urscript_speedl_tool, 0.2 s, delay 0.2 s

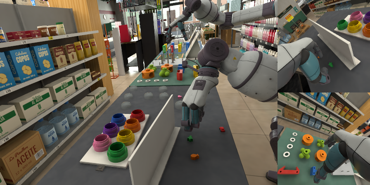R 266 130 1364, 0 100 0, -81 0 59, 119, tips 21 -14 152, 30 130 154, 6 130 155. L 151 343 528, 0 100 0, 59 0 81, 26, tips 24 -26 133, 25 -91 135, 9 -55 92. Base. Camera 402, -4 35 94, 99 12 0

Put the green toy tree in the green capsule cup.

speedl(in_tool([0.000, 0.000, 0.000, 0.00, 0.00, 0.00]), a=5) # right
rq_move(0) # right
set_thumb([0.000, 0.000, 0.000]) # right
set_index([0.000, 0.000, 0.000]) # right
set_middle([0.000, 0.000, 0.000]) # right
speedl(in_tool([-0.003, 0.000, 0.010, 0.00, 0.00, 0.00]), a=5) # left
rq_move(198) # left
set_thumb([0.000, 0.000, 0.000]) # left
set_index([0.000, 0.000, 0.000]) # left
set_middle([0.000, 0.000, 0.000]) # left
set_base([0.000, 0.000, 0.00])
